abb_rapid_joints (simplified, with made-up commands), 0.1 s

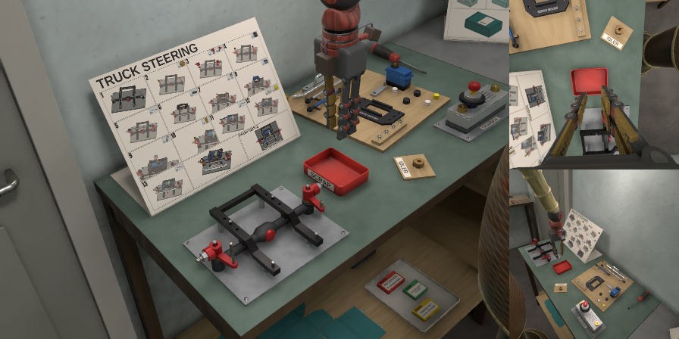R joints -21 15 38 102 -2 26 -71, 483 166 1031, 0 -2 -100, -100 -6 0, 30. Torso joints 415. Base. Camera -200 773 1621, 68 -40 -61, -55 -83 -7
MoveAbsJ [-20.7,14.8,37.8,101.5,-2.5,25.9,-70.5], v10, fine, tool0;
g_MoveTo 29.9;
Set_torso [414.7];
Set_base [0.0,0.0,0.0];

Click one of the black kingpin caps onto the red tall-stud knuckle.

MoveAbsJ [-14.1,15.2,37.6,101.1,-2.6,26.1,-76.5], v400, fine, tool0;
Set_base [0.1,0.0,0.0];
